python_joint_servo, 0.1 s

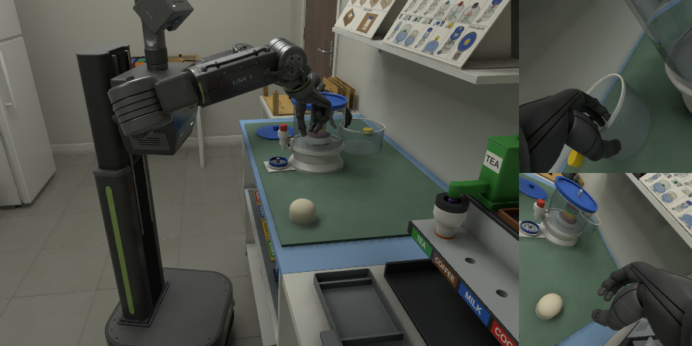R joints 135 64 -117 99 121 -65 -17, 503 -260 291, 0 0 -100, 66 75 0, 19, tips 13 24 104, 20 55 105, 6 56 105, -8 34 55, -18 33 50. L joints 107 63 -123 88 83 -25 15, 629 356 97, 22 -1 -98, -94 28 -21, 30, tips 13 -19 104, 18 -61 106, 3 -61 105, -10 -61 102, -23 -63 92. Torso joints 638. Base. Camera 494 -1147 603, -11 89 -43, 99 12 -1
right.servo_j([2.359, 1.110, -2.040, 1.733, 2.113, -1.138, -0.293])
right.gripper.move(0.019)
right.move_thumb(0.013, 0.024, 0.104)
right.move_index(0.020, 0.055, 0.105)
right.move_middle(0.006, 0.056, 0.105)
right.move_ring(-0.008, 0.034, 0.055)
right.move_little(-0.018, 0.033, 0.050)
left.servo_j([1.869, 1.095, -2.139, 1.532, 1.455, -0.436, 0.270])
left.gripper.move(0.030)
left.move_thumb(0.013, -0.019, 0.104)
left.move_index(0.018, -0.061, 0.106)
left.move_middle(0.003, -0.061, 0.105)
left.move_ring(-0.010, -0.061, 0.102)
left.move_little(-0.023, -0.063, 0.092)
torso.move(0.638)
base.move(0.000, 0.000, 0.000)

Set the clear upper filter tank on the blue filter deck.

right.move_little(-0.018, 0.033, 0.049)
left.servo_j([1.794, 1.077, -2.147, 1.507, 1.388, -0.362, 0.325])
left.move_thumb(0.013, -0.018, 0.104)
left.move_ring(-0.011, -0.062, 0.102)
